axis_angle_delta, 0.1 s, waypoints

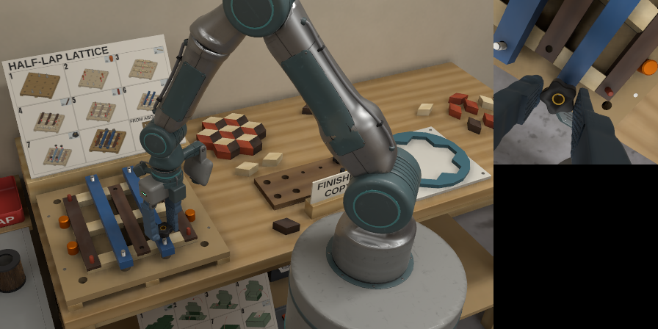R 344 316 120, 0 0 -100, 32 -95 0, 39. Base. Camera -655 604 1077, 72 -34 -60, -41 -91 2

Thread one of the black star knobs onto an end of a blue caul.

position: 0.0 0.0 -0.4; rotation: 0.52 -0.74 0.43 0.5; gripper: 3.0
base: 0.0 0.1 0.0
